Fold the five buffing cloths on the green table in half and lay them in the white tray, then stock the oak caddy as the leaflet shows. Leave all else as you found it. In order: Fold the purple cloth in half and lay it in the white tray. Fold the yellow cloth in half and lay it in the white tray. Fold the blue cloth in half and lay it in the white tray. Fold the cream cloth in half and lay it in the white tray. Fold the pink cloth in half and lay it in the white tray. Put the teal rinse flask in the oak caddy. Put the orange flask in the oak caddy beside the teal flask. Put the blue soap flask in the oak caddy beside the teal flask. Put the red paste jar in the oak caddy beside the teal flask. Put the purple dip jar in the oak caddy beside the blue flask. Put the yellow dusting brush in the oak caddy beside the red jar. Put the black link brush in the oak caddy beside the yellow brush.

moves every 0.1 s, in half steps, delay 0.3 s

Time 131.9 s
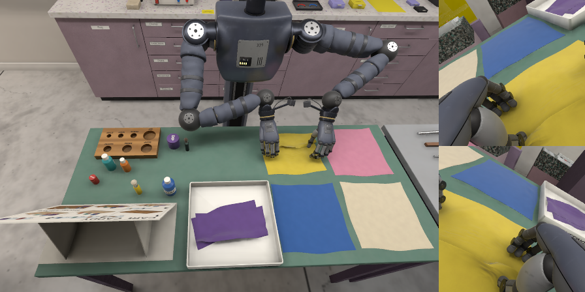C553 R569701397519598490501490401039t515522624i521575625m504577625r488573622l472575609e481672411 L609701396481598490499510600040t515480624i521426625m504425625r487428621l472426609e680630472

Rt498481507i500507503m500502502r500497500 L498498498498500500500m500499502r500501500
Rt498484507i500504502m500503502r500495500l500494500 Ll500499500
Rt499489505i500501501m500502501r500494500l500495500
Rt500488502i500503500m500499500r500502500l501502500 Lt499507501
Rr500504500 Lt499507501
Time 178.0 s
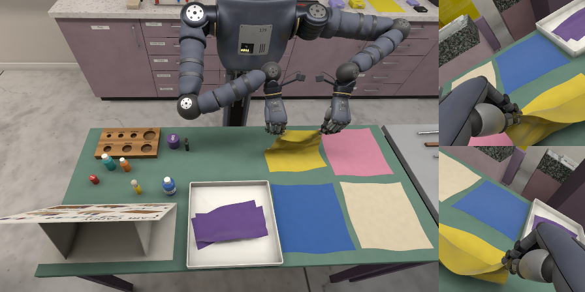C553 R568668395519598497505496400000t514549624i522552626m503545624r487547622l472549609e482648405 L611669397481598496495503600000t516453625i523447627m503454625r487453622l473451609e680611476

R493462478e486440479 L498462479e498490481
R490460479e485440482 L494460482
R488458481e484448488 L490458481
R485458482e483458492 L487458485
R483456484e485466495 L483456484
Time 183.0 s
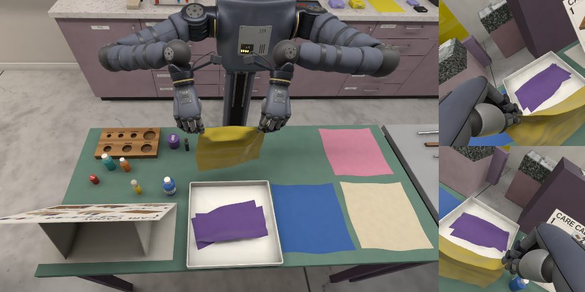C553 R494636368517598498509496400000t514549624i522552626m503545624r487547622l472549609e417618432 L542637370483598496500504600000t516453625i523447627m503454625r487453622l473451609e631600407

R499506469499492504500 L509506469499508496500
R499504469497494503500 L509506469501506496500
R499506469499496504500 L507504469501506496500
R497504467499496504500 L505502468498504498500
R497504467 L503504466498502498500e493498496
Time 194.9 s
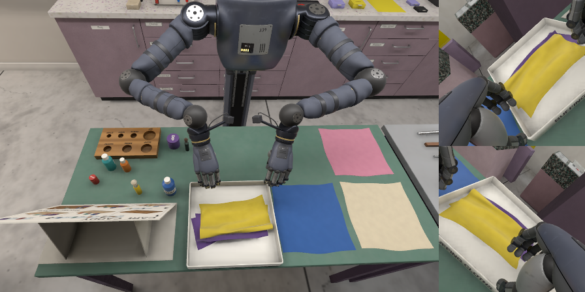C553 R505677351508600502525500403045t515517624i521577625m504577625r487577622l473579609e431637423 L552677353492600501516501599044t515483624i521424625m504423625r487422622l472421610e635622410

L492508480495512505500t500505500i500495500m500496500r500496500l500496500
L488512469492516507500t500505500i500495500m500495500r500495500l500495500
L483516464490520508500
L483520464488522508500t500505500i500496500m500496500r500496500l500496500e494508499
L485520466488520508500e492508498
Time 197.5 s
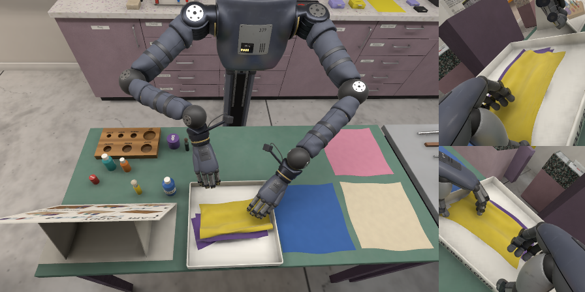C553 R504677351509600502525500403045t515517624i521577625m504577625r487577622l473579609e430637423 L543698335472596493557522579064t515493624i521414625m504414625r487413622l473411609e626632409

L504504491
L503504488
L503504488
L505506489
L506504489t498500499e495500497
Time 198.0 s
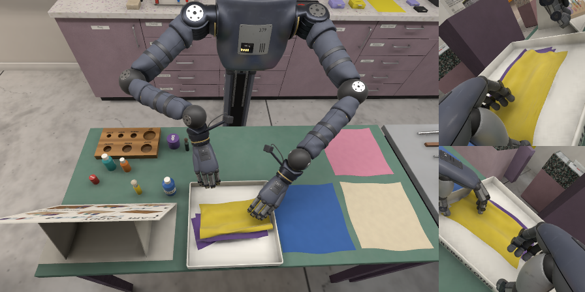C553 R504677351509600502525500403045t515517624i521577625m504577625r487577622l473579609e430637423 L544698334472596493557522579065t516493625i521414625m504414625r487413622l473411609e625632409

L507504487e495500497
L505504487t497500499e494504499
L502504492
L501504494
hold
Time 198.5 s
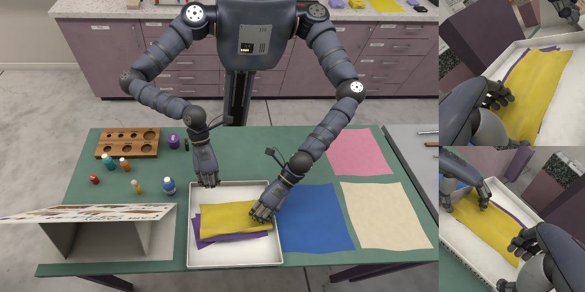C553 R504677351509600502525500403045t515517624i521577625m504577625r487577622l473579609e430637423 L545698331472596493557522579064t516493624i521414625m504414625r487413622l473411609e623632408

hold
L502498498
L502490500500498500500t498500501
L500480500502496498500
L500474502503496497500t501500500
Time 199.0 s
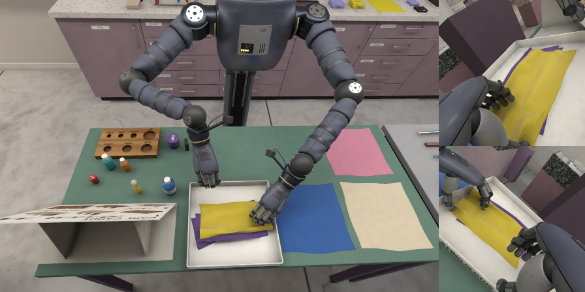C553 R504677351509600502525500403045t515517624i521577625m504577625r487577622l473579609e430637423 L545698329472596493557522579065t515493624i521414625m504414625r487413622l473411609e622633408

L501472504505494497500
L505472507505492497500t501501500i500502501r500501500l500501500
L512470509505488497500t501500500i500500501r501500500l500501500
L519472514505486497500t500499500i500501500m500501500r500501500
L525472518504486499500e531472507
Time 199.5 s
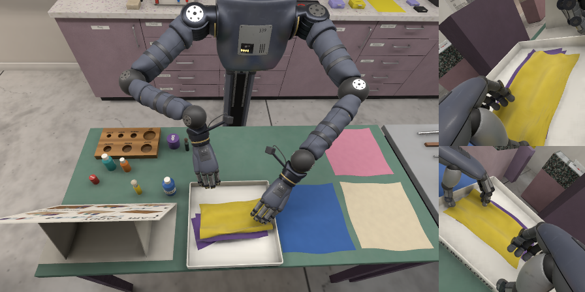C553 R504677351509600502525500403045t515517624i521577625m504577625r487577622l473579609e430637423 L545693330474596495554519582064t514493624i521414625m504414625r487413622l473411609e624628407

L530472523507484497500t500499500i500499500m500500501r500501500l500501500e535472510
L535472526507480497500t500494500i500502500m500502500e538474512
L537474527507478497500t500499500i500501500m499500500r500501500e539484517
L534478524507482497500t500495500i500504500m500502500e533486516
L524484520504488499500t500501500i501500500m500501500
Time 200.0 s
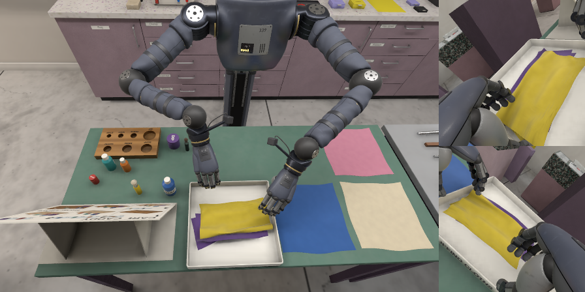C553 R504677351509600502525500403045t515517624i521577625m504577625r487577622l473579609e430637423 L550686333477597496545515588063t515493624i521415625m504414625r487414622l473412609e631621408

L514492509502494498500
Li500499500
hold
hold
R508498502500502500500 L507498506500498500500r500501500l500501500
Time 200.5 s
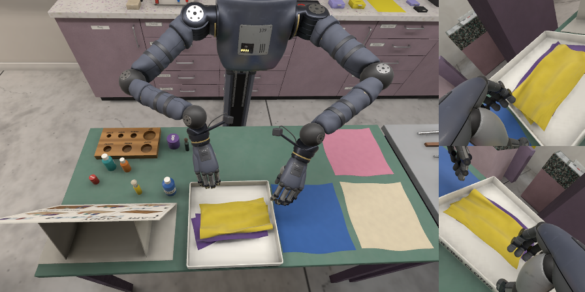C553 R505677351509600502525500403045t515517624i521577625m504577625r487577622l473579609e430637423 L559681340479598497530509595058t515490624i521416625m504416625r487415622l473413609e639617412

R520498502500504500500i500499500m500499500 L516496510502494498500t500499500r500503500l500502500
R536500504500506500500e520504482 L533496517502488498500t501493500i500503500m500502500
R550500505498508498500t500501500m501500500r500499500l500499500e529508478 L546496524502484498500t500497500m500503500r500503500l500502500
R562500507498510498500m500499500e540516474 L557496531503482497500t500492500i500504500r500503500l500503500
R570502507498512498500m500499500e550518470 L563494532503482497500t501482497i500510499m500506499r500504500l500504500
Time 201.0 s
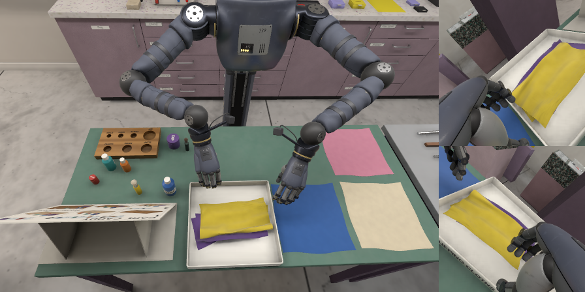C553 R506677351509600502524500403045t515517624i521577625m504577625r487577622l473579609e432638422 L560680340480598497528508596059t515490624i521416625m504416625r487416622l473414609e640617413

R570502507498512498500t500504500i500497500 L563494532503482497500t500498500i500502500m500501500
R568500507498510498500t500500501i501500500r500499500l500499500 L561496530503482497500t501490498i500507499m500505499r500503500l500503500
R566502506498510498500t500504500i500498500m500499500 L560498527503484497500t499508501i500499500m500502500
R565502504498510498500t500500501 L558498523502486498500t500504501i500501501m500503501r500503500l500503500
R563502503498508498500t500499500i500499500 L555498520502488498500i500499501r500502500
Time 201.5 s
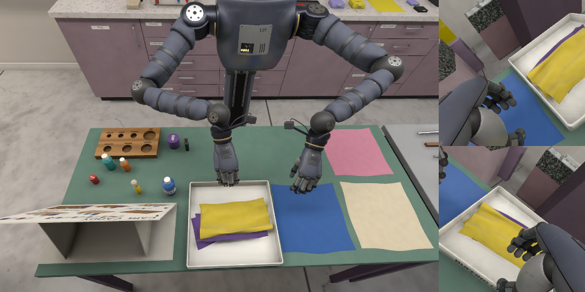C553 R523677352511599500514498401042t515519624i521575625m504575625r487577622l473578609e443642415 L576679348483598496512506599037t516475623i521425625m504422625r487421622l473419609e652616421

R560502505498506498500t500498500r500499500 L553500518502490498500i500501500m500502500r500502500e528490531
R558502505 L550500515502492498500e525488528
R559502503498502500500 L548498513500494498500t500499500i500502500r500501500l500501500
R559504503498502500500e550500484 L547500508500496498500i500501500
R559506503t500501500l500499500 L548502504
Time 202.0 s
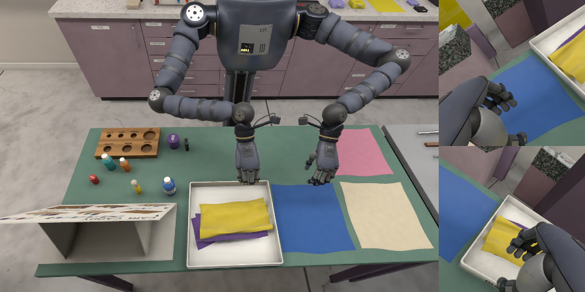C553 R541678354513599498506497400040t515519625i521574625m504574625r487576622l473578609e458646409 L592678354485599496499504600042t515481624i521425626m504424626r487424622l473422609e661615430

R561512501498500500500 L551510503498500500500i500499500
R563518502 L551518501t500499500i501500500
R561524503496500499500 L551524501498500500500i500499500
R557526502 L547528500496500499500i500501500
R545528500496500499500 L535530499i499500500
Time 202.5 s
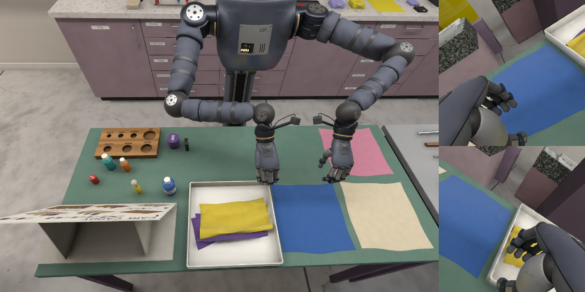C553 R557680354514599497505496400040t515519624i521574625m504574625r487575622l473577609e473647405 L605679357486599495496504600040t515481624i521426625m504425625r487425622l473423609e668614439

R533528499 L527530500498500500500
R516528501e516506503 L515528499
R506526501e503506503 L504526499
R500526500e501510504 L498526500i501500500
R498528500e501512506 L498528502e495506493
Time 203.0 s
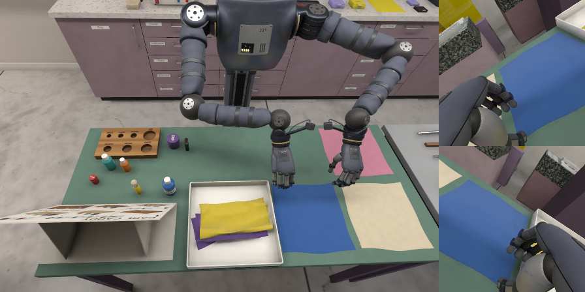C553 R571687354514599494505493400039t515520624i521574625m504574625r487575622l473577609e486650406 L616687356486599493496507600039t515480625i521426625m504425625r487425622l473423609e671616444

R498528500e498510508 L500528500
R498528502e501510506 L500526498
R498526502e501510506 L498526502
R498522500e501508506 L498522502
R498516500e499506504 L498516500
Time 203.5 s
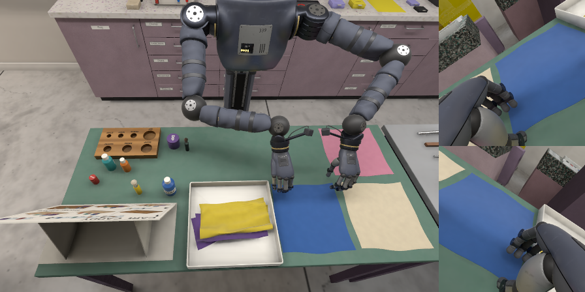C553 R572695354514599494505493400039t515520624i521574625m504574625r487575622l473577609e486652407 L617694356486599493496507600039t515480625i521426625m504425625r487425622l473423609e670618443

R500510502 L498510500
hold
hold
hold
R500502500 L500504500
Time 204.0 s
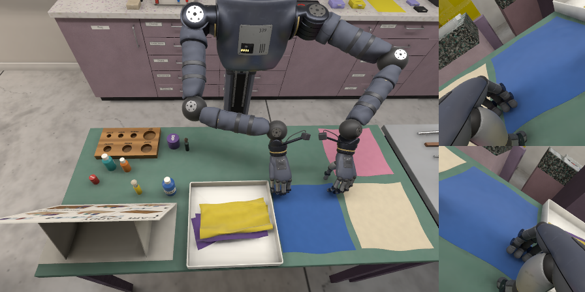C553 R571700354514599494505493400039t515520624i521574625m504574625r487575622l473577609e486654409 L617700356486599493496507600039t515480625i521426625m504425625r487425622l473423609e669621442

R500506500 L500508500
R500508500 L500508500
R500508500 L500506500
hold
hold
Rt500499500 Lt500501500
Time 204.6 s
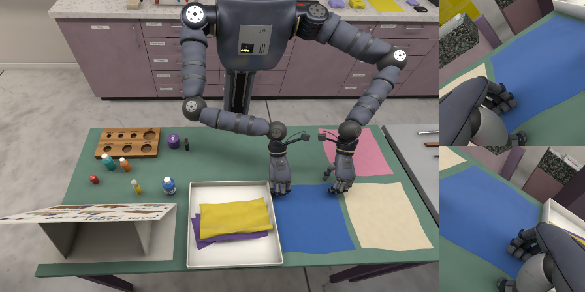C553 R572701354514599494505493400039t515520624i521574625m504574625r487575622l473577609e486655409 L617701356486599493496507600039t515480625i521426625m504425625r487425622l473423609e668622442

hold
Rt500501500i500498500m500497500r500498500l500498500 Lt500499500i500502500m500503500r500503500l500502500
R498504498t500506500i500497500m500499500 L500504498t500494499i500503499m500501500
R499504496498502500500t501516497i499492498m500497499r500496500l500496500 L501504496498500500500t501485497i499507498m500503499r500504500l500504500
R500504492t502528492i499486497m500494498 L501504494t502473492i499513497m500505498
R501504494498500500500t503528490i499485496m500491498r500496500l500496500 L501504494498500500500t503473491i499513497m500507498r500503500l500504500
R501500496t502521492i500487497m500491498r500494500l500494500 L501500494t503477491i500513497m500508499
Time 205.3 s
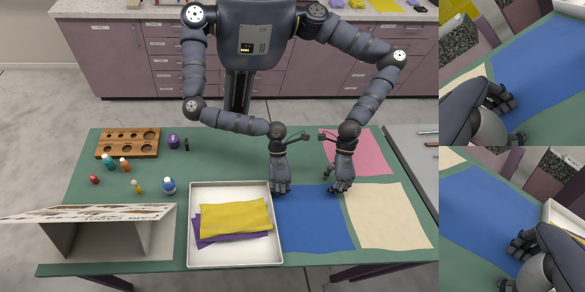C553 R572701355514599494505493400035t515522624i521571625m504573625r487573622l473575609e486655409 L616701356486599493496507600035t515478624i521429625m504427625r487428622l473425609e668622442

R498500498496500499500t501507499i500494499r500493500l500493500 L499498496498500500500t501490497m500506499r500506500l500506500
R499500496t499497503i500498501m500498501r500493500l500493500 L499498496496500499500t500498501i500505500m500504500r500506500l500506500
R499500496498500500500t498480508i500505503m500501503r500498500l500499500 Lt499502502m500503500r500507500l500507500
R501500496498500500500 L500500498498500502500t498520508i500495503m500498503r500501500l500501500
R501500496496500499500t499488504i501503501m500499501r500499500l499500500 L499500496496500501500t498512505i500495501m500496502r500503500l500503500
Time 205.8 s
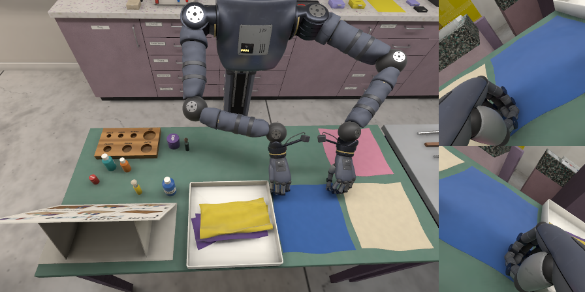C553 R572702353515599491504491401000t517549617i520558623m504562622r487565622l473567609e487655409 L617702355487599491496509600000t517450616i521441623m504437623r487433622l472432609e668623441

R500502498t499494502 L499500496t499506503i500498501m500498501r500500499l500499500
R498504498498500502500t499495501m500499500 L498502498496500499500t499506502i500500501m500502501r500501500l500500499
R498504498498500502500l500499500 L500502498t500507502i500500501r500499500l500499500
R500504500t499495501 Lt500508502
Rt499495501 Lt500508502
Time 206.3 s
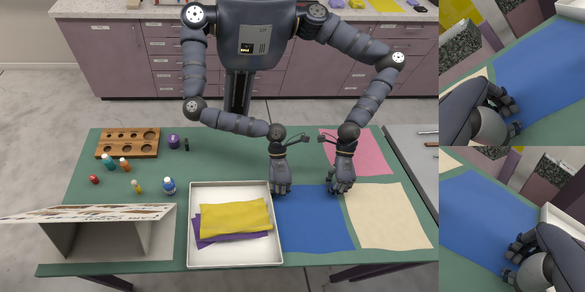C553 R572701352515598489504488401012t515535624i521562625m504562625r487562622l472565609e487655409 L617701354487598488496512599011t515463623i521438625m504435625r487438621l472436609e668624442

Lt500508502
Rt499492501i500502500m500502500r500502500l500502500 L500504502t500510502i500498500m500498500r500498500l500498500
R500500500 L500500500502500500500t500511502
R500496498t499489501i500504500m500504500r500504500l500504500 L500496500t500513501i500497500m500497500r500497500l500497500
R501492496502500500500t499490501 L500494498502500500500t500512501i500497500m500497500r500497500l500497500
R501490496t500491501i500504500m500504500r500505500l500504500 L501492496t500509500
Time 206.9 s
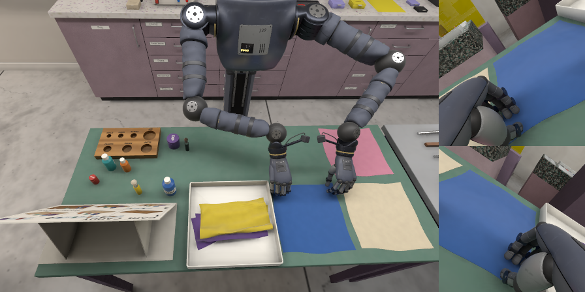C553 R572701351514598488504487401014t515533624i521562625m504562625r487563622l473565609e487655409 L617701353487598486496513599013t515466624i521438626m504438626r487437622l472435609e668624442

R501490496t500498500i500504500m500504500l500504500 L499490496502500500500t500503500i500496500m500496500r500496500l500496500
R499492496502500500500i500505500m500505500r500505500l500505500 L499492496t500498499
R499496494t501501499i500504500m500504500r500504500l500504500 L501494496t500499499i500495500m500494500r500495500l500495500
R501498494t501499499i500504500m500504500r500504500l500504500 L501496496t500499500m500496500
R501498496t500495500i500506500m500506500r500506500l500506500 L501498494502500500500t500505500i500493500m500493500r500493500l500493500
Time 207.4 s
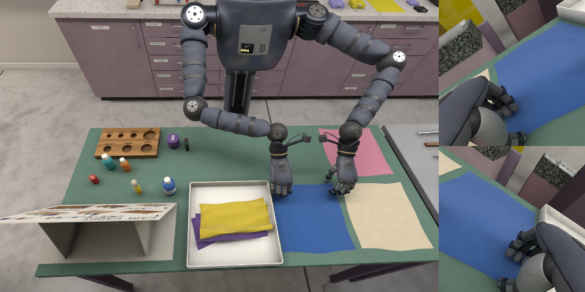C553 R572699351514598489504488401032t514520625i521568625m504568625r487569622l473570609e487654409 L617699352487598488496511599032t515480625i521433626m504433626r487433622l472431609e668623441

R501498496502500498500t500496500i500504500m500504500r500504500l500504500 L499498494t500502500i500497500m500497500r500497500l500497500
R499500494t500491500i500509500m500509500r500509500l500507500 L499498494t500509500i500490500m500490500r500490500l500490500
R500500492t500497500i500503500m500503500r500503500l500503500 L499500494502500498500t500502500i500498500m500498500r500498500l500498500
R500500492502500500500t500490500i500510500m500510500r500510500l500510500 L500500492t500509500i500491500m500491500r500491500l501491500
R499500494t500497500i500503500m500503500r500503500l500504500 L502500492t500502500i500498500m500499500r500498500l501498500
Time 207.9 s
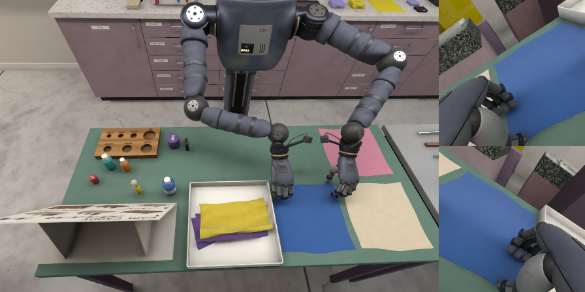C553 R572699349514599491504490401042t515518624i521575625m504576625r487576622l473578609e488653408 L617698351486598489496510599041t515481625i521425626m504425626r487425622l472423609e667622440

R501500494t500490500i500510500m500510500r500510500l500506499 L501500494502498500500t500510500i500490500m500490500r500490500l501494499
R501498494t500497500i499502500m500502500r500502500l500501500 L499500494t500503500i500498500m500498500r500498500l500499499
R499498494502500500500t500490500i499510500m500510500r500510500l499510497 L499498494t500510499i500490499m500490499r500490500l500492498
R499500494t500497500i500503500m500503500r500503499l499506498 L499500494t500505499i500495499m500495499r500495500l500497500
R501500494t500489500i500510500m500511500r500511499l500509496 L499500494502500500500t500512500i500488500m500488500r500488500l500492497
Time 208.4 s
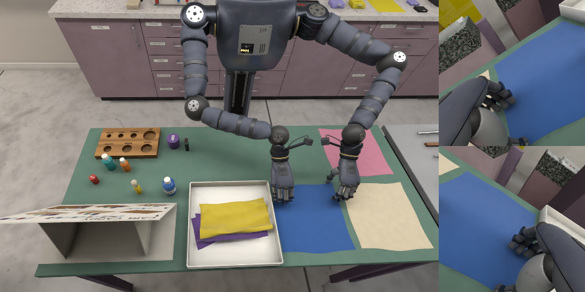C553 R572699347514599492504492400061t515509624i522585625m504585625r487586622l473585610e489653408 L617698349487599491495508600058t515489625i521417626m504417626r487416622l473415610e666621438

R501500496t500496500i500503500m500504500r500504500l500504498 L501500496t500504500i500497500m500497500r500497500l500497499
R498500498t500489499i500509500m500511500r501509500l500509496 L501500496t500509500i500492500m500491500r500491500l499490496
R498500498t500491499i500507500m500509500r500509500l499507496 Lt500510499i500491499m500490500r500490499l499490495
R498502498502500500500i500507499r500508500 Lm500490500
R500502500i500503499l500503498 Li500496499
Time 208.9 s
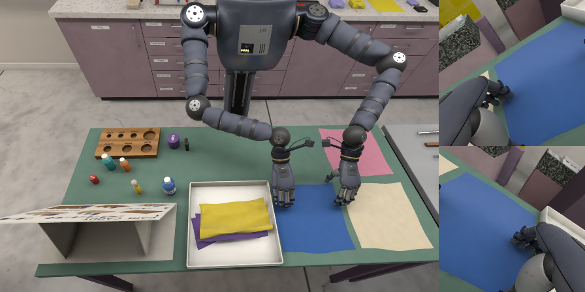C553 R572699346514599493504492400085t515497625i521597626m504597626r487598622l473597606e490652407 L617698347487599492495507600084t515502625i521404626m504404626r487403622l473405607e665621437

R500502500i500503499l500500501 L500504500
R500504500 L500506500
R500508502l500499501 L500506500
R500508502l500501499e498498500 L500506500
R500508500e498498500 L498508500
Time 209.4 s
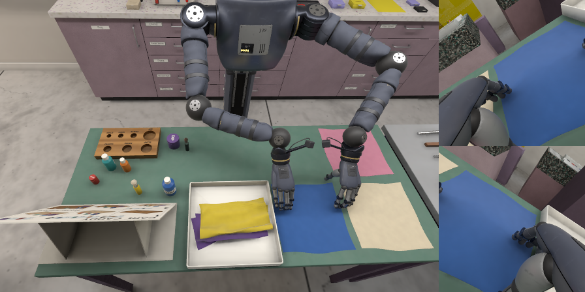C553 R572699345514599494504493400096t515488623i521605624m504606626r487607622l472604602e490652407 L617699347487599492495507600096t515512623i521395624m504394626r487394621l472397603e665621436

R498506500 L498508500
R500506500
R500502500
hold
Rt501500500
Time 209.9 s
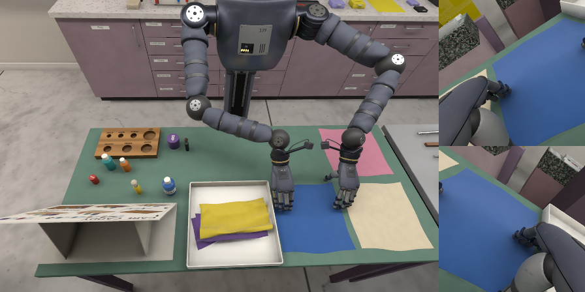C553 R572701345514599494505493400096t515488623i521606624m504606626r487607622l473601604e490652407 L617701347487599492495507600096t515512623i521395624m504394626r487394621l472397603e664623436

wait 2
R498500498 L500500498
R499500496 L501500496
R500500492 L499500494
R502500490 L500500492
R502500490t500500499 L502500490
R500498490t500499499 L502500490
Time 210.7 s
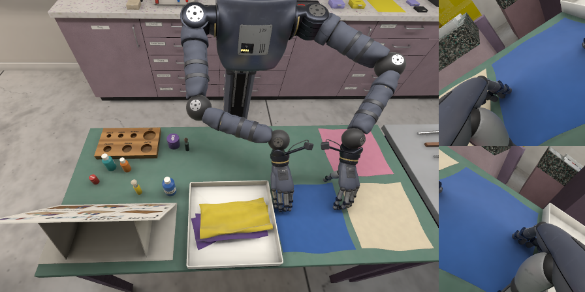C553 R572701345514599494504493400096t515488623i521606624m504606626r487607622l473601604e491652407 L617701347486599492495507600096t515512623i521395624m504394626r487394621l472397603e664623436

R500498492t499498499 L500500490
R502500492t499500501 L498500489
R500500490t500501501 L500500490
R500498490t500502501 L500498492e494494490
R500500490 L500498492
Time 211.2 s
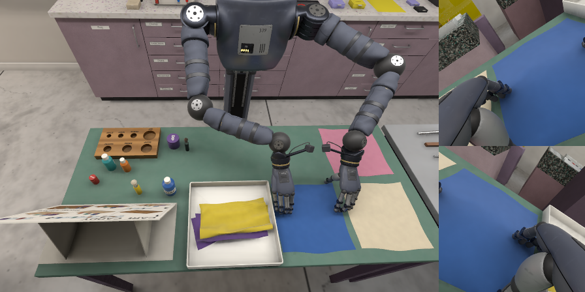C553 R572701342514599494505493400096t515486621i521606624m504606626r487607622l473601604e492651407 L617701344486599492495507600096t515512623i521395624m504394626r487394621l472397603e663623434

R500500492 L500500490
R500500492 L500502490
R500500490 L500500490
R500502490 L500500490
R500502490 L500500490
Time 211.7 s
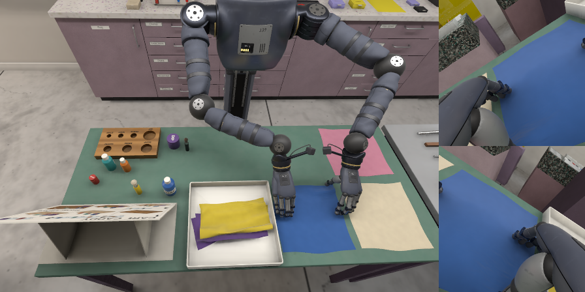C553 R572701340514599494505493400096t515487622i521606624m504606626r487607622l473602604e493650407 L617701341487599492495507600096t515513623i521395624m504394625r487394621l472397603e662622432

R500500490t500502501 L500500492t500498501
R500500490 L500500492
Rt501503501 L500500492
R501500496 L501502494
R499500496
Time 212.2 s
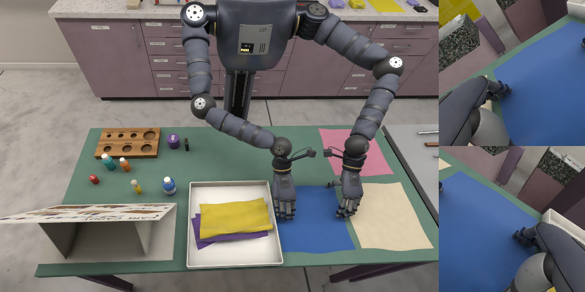C553 R573701337514599494504494400096t515486622i521606624m504606626r487607622l473602604e495649406 L617701339487599492495507600096t515513622i521395624m504394625r487394621l472397603e660622430

Rt500502500 Lt500497501
hold
hold
Lt500496501
L500500498
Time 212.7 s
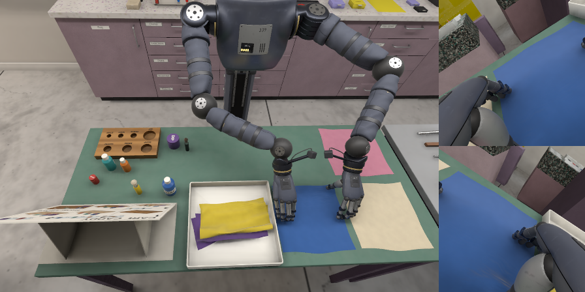C553 R573701336514599494505493400096t516489623i521606624m504606626r487607622l473602604e496649406 L617701338486599492495507600096t515513623i521395624m504394625r487394621l472397603e659622430

Rt499500501
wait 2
R500502500t499500500 Lt500499500
hold
R500502500498500500500 L498502500
R500504502496500499500t499499499 L498502500496500499500t500499500
R500504502496500499500 L500502500t500497500
hold
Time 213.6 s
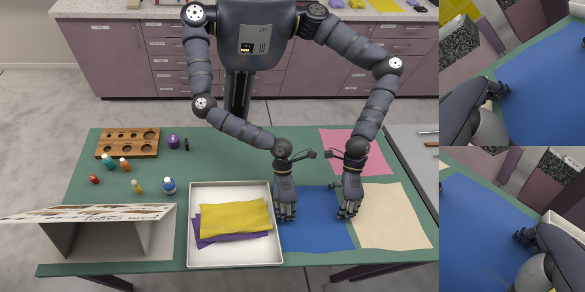C553 R573701336514599494504494400096t515489623i521606624m504606626r487607622l473602603e496649406 L617701338487599492495507600096t515511623i521395624m504394625r487394621l472397603e659622429

Rt499500500 L500504500
Rt499501500
hold
Rt499502501
R500504500t500503501
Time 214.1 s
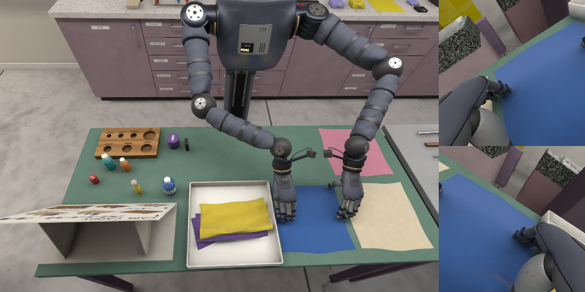C553 R573701336514599492504492400096t515489623i521606624m504606626r487607622l472603603e495649406 L617701338487599491495508600096t515510623i521395624m504394625r487394621l472397603e660622430

R500504502t500504501 L500504502
R499504506 L499504504
R500504510 L500504508
R501506515 L501504515
R500506516 L500504518
R502506521t500497499 L502504521t501501500
R501508523 L502506521
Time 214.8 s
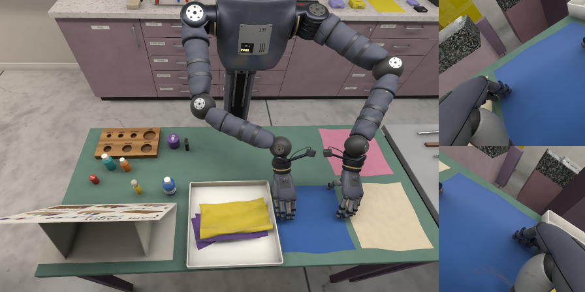C553 R573701337515599492504492400096t515493624i521606624m504606626r487607622l472603603e494650407 L617701339487599491495508600096t515508623i521395624m504394625r487394621l472397603e660622431

R501508523e487506501 L502506521
R499508522t501494499 L501506523t501504500
R501508523 L501506523
R503508523t501494499 L501506523
R501508523 L501506523t500506499e509500514
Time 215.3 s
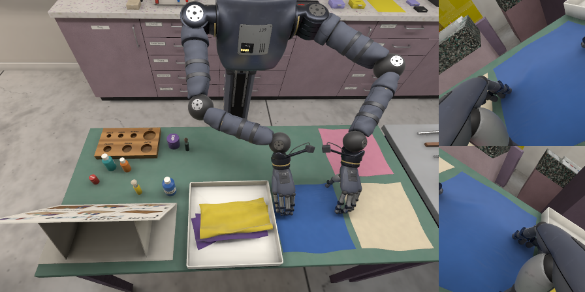C553 R573701341515599492504492400092t515499624i521606624m504606626r487607622l472603603e492651407 L617701343487599491495509600093t516502624i521395624m504394625r487394621l472397603e663623434

R501508523 L501506523t500506498e508494510
R501508523 L502506521e509500514
R501508523t501494499 L502506521e509502514
R501508525 L502506521t499504499
R501508525 L501506523t498504500
